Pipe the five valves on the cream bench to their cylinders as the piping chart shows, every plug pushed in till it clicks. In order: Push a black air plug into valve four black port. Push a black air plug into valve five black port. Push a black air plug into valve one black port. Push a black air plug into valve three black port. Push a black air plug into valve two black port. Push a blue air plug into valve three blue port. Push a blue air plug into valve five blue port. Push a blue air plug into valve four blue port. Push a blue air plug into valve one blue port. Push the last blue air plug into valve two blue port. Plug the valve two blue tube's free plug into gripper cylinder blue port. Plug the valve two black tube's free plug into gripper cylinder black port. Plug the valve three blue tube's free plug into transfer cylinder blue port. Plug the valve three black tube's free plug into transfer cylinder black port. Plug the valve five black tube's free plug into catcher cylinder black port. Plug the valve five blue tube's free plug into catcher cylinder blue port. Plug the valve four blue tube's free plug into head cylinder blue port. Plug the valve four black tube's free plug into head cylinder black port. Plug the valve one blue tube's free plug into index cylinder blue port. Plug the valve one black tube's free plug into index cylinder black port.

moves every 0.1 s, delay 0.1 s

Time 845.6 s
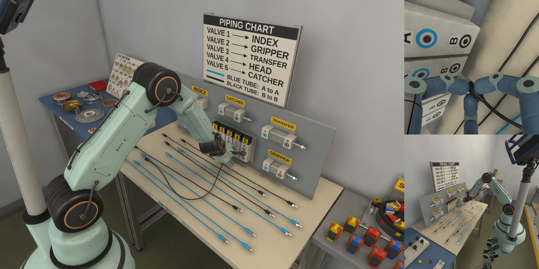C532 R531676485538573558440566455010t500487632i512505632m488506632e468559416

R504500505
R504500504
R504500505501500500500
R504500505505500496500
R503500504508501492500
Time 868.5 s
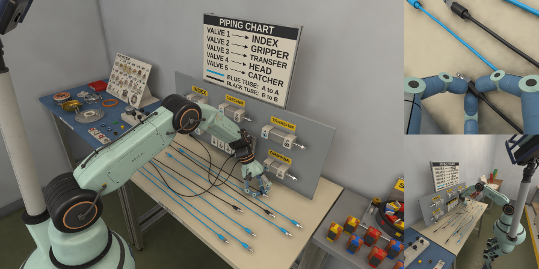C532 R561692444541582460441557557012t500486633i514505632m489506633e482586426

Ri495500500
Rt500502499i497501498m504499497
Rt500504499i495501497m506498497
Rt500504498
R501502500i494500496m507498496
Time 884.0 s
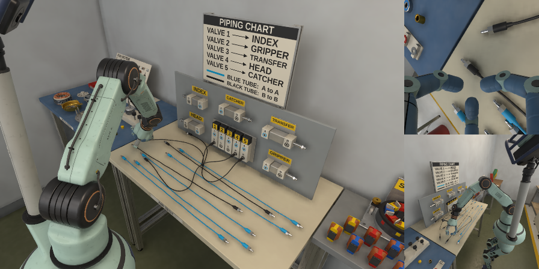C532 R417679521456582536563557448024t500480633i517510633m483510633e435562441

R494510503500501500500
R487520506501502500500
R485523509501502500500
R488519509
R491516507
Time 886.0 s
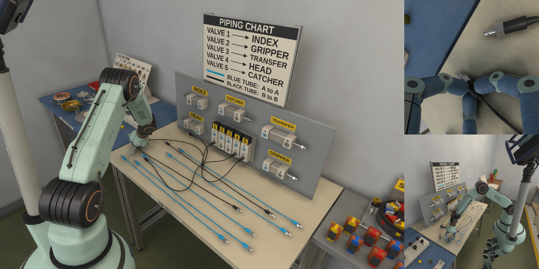C532 R410692526457582538562557447010t500487631i513505632m488503632e432572449

R504483498500502501500t500501500
R510474495500507502500
R517472490501512503500t500500501m507500496
R528475486501515504500
R536480483501517505500
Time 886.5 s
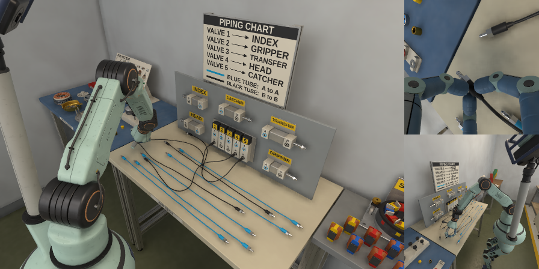C532 R416681523459580544553560440010t500487631i513505632m488504632e434564443

R541486481501518505500
R542490481501517504500
R543492481501518504500i493499496
R542494481501518504500
R542494481501518504500
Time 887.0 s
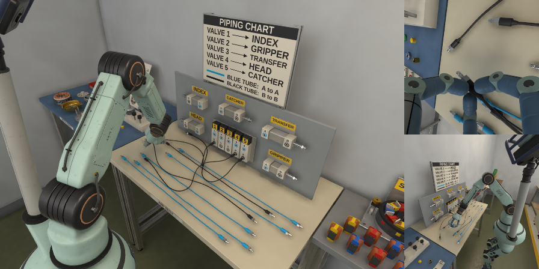C532 R439674514470576558525565428010t500487631i512505632m488504632e442555432

R542494481501518504500
R542495481501518505500
R543495481502518505500
R543497481501518504500
R543498481501518504500m507500495
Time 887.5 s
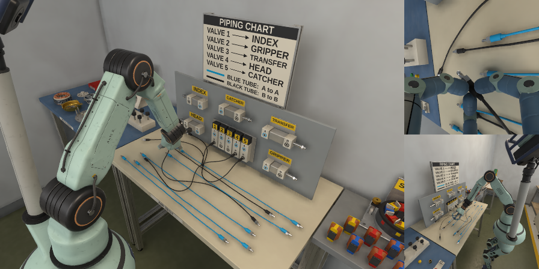C532 R462671504484572568494568427010t500487631i512505632m489504632e449551423

R542498481501518504500
R543498481501518504500t500499501m507500496
R542500482501518504500
R543501482501519504500
R543500482501518504500
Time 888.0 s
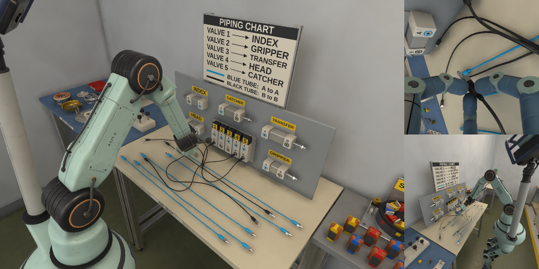C532 R486671494502570571465567435010t500487632i512506632m488504632e456550417

R544500482501518504500
R543502486501518504500
R544503490501518504500
R542506498501518504500
R537508506501516503500
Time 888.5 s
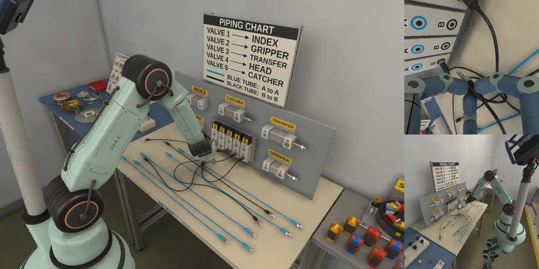C532 R510672486520570569440564452011t500486632i512506632m488504632e463553414

R529510512501511502500
R520508514501507501500
R510505510t500503499i493498497m507499497
hold
hold
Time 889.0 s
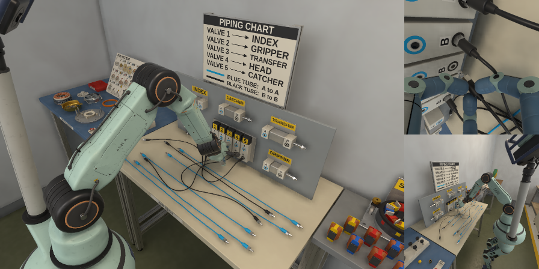C532 R522676491528570566432563463010t500488631i512506633m488504632e468559418

Rt500502499i493496496m507498496
R500500501500499499500t500502499i492496495m509498495
R503501504500493499500t500503499i491495495
R505501506501487498500m510498495
R505502505501490499500t500502499i491495494
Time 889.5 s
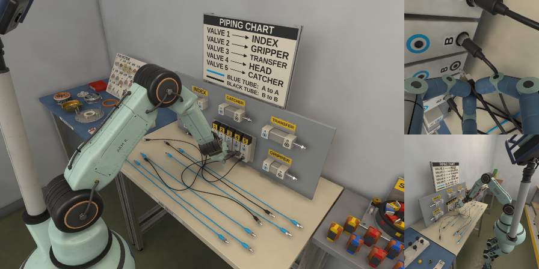C532 R522676492524569568435564458008t500490630i512507633m488504633e468560418

R504501504t500502499m510497494
R504500505500499500500i490495493
R505500505
R505500505503501498500m511498494
R505500504505503495500
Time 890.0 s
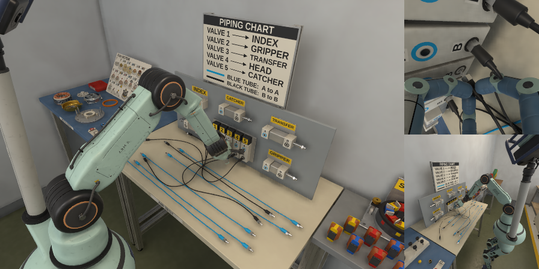C532 R524676495520568570438565455007t500492629i511507633m488503633e471563418

R505499505506504494500
R506499505505504494500i491493494
hold
hold
R503500504501500499500
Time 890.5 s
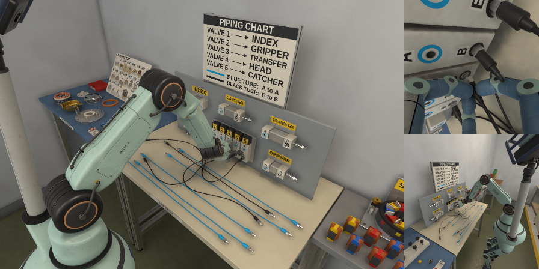C532 R525676496529561574441572463007t500493629i510509633m487503634e471564420

hold
hold
R502500502m511497493
R501500502t500498501i495494496m508499494
R500500501503502497500t500493502i501498498m501503497
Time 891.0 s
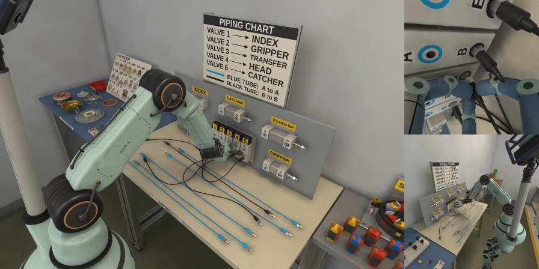C532 R526676496530560574442573464007t500492629i510508633m487503634e471564420

R498501500505504494500t500490504i505501500m496505499
R496502499507506492500t500491503i506501500m496506499
R495503497508508490500i506501500m496506500
R495503495509509489500i504500500m498503500
R495503495510509488500
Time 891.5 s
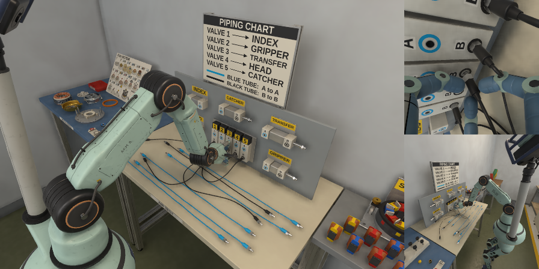C532 R524676495545547576449583479021t500482633i516509632m484509632e470566423

R495503495509509488500i501500501m501500500
R495503495508508489500t500506500i497499501m504498501
R497502497506505493500i496498500m504498500
Ri495498500m504497500
R501500501t500504500i495498500m505497500
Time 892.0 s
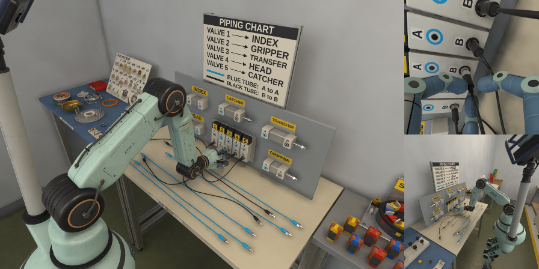C532 R523677493560528575462592496015t500486633i515508633m486508633e470574430

R501500502t500504500i495498500
R501500502t500504500i495497500m505498500
R502501502t500499500i495497500m501500500
R505501505i495497499m500500499
R508500508t500505497i495497496m506496496
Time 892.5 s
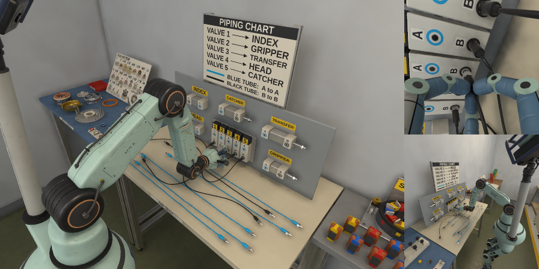C532 R523677493560528575462592496006t500489633i509505633m490506633e470575430

R509499510
R510500511
R510501511
hold
R504501505
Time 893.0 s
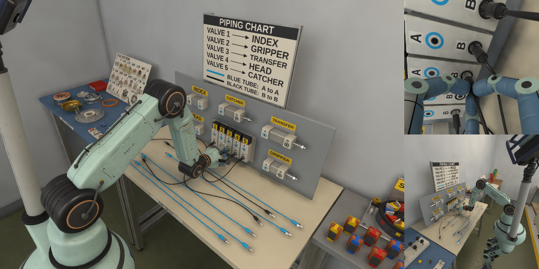C532 R525677495560528575462592496007t500489633i509505631m490507632e471575431

R501501501
R500501501
hold
hold
R500500500
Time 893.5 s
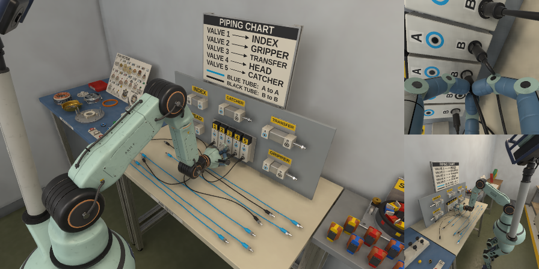C532 R525677495560528575462592496006t500489634i509504632m491506633e471575431

R499500499t500502498i498500499m502498498
R498501498t500496499i504503500m496501499
R497499497t500492499i508505501m492504500
R495491495499498500500t500491499i508505501m492505500
R492483494497495499500t500494500
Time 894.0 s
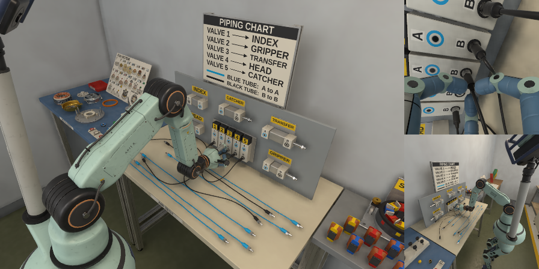C532 R523676494560528575462592496016t500484633i514507632m486508632e471575430

R485481494495490498500t500498500
R479483496493486497500m499500500
R474487499492483497500
R472491501492482497500
R471495503492482497500
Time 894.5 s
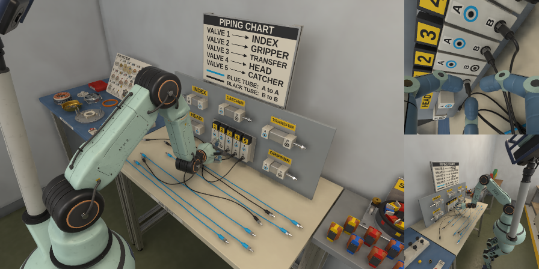C532 R513668492544535583469593478024t500480633i517510633m482510633e467563423

R471497506491482497500
R471499508491482497500
R471499509492482497500
R471500510492482497500
R472500512492483497500
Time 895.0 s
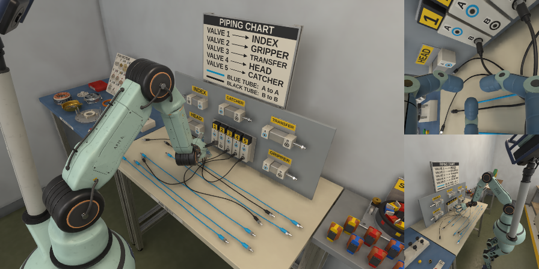C532 R496667495518546587486589456024t500480633i517510633m482510633e463557419

R473501514491483497500
R474501515491482497500
R475500517492482497500
R476501519492483498500
R477501521491483497500
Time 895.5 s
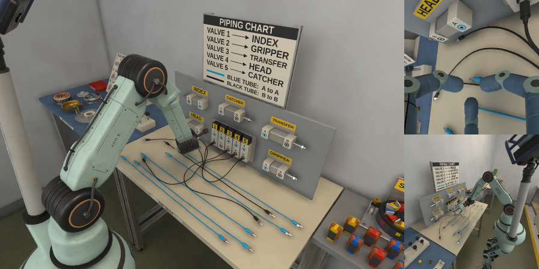C532 R481667503494558581508581442024t500480633i517510633m482510633e459554420

R478502523491482497500
R480502524492482497500
R481502524492483497500
R481503524492483497500
R481505524492482497500
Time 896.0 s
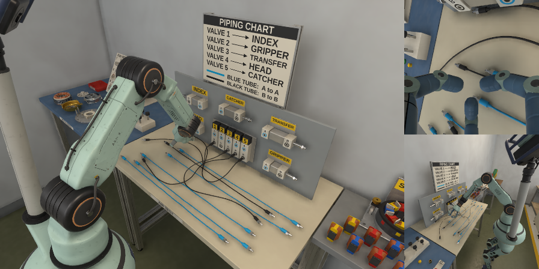C532 R469669515474571565532570437024t500480633i517510633m482510633e455557426

R481509523491483497500
R482512523491483497500
R485518519493485497500
R488522515494488497500
R493515508497493499500
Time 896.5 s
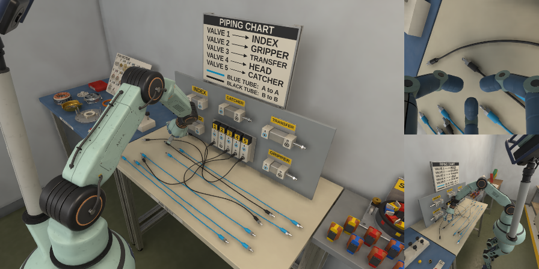C532 R459676526461581544555559440024t500480633i517510633m482510633e454568438

hold
hold
hold
R494510504500501500500
R488520509500502500500
